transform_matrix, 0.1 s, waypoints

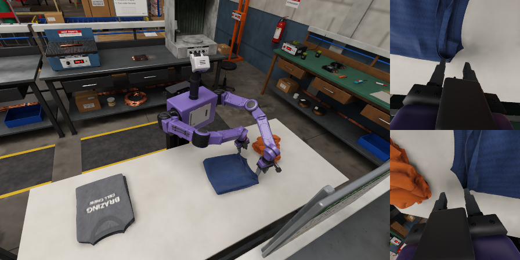R 430 184 901, 8 34 -94, -28 -89 -35, 44. L 638 118 903, 0 1 -100, 34 94 1, 44. Base. Camera 851 -745 1909, -53 52 -67, 65 75 7
right matrix: 0.955 -0.284 0.081 0.430 -0.295 -0.894 0.337 0.184 -0.023 -0.346 -0.938 0.901; gripper: 0.044
left matrix: -0.940 0.340 0.002 0.638 0.340 0.940 0.005 0.118 0.000 0.006 -1.000 0.903; gripper: 0.044
base: 0.000 0.000 0.000

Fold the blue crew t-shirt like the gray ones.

right matrix: 0.944 -0.316 0.093 0.435 -0.329 -0.883 0.334 0.169 -0.023 -0.346 -0.938 0.901
left matrix: -0.932 0.362 0.002 0.643 0.362 0.932 0.005 0.095 0.000 0.005 -1.000 0.903
base: 0.000 0.000 0.006
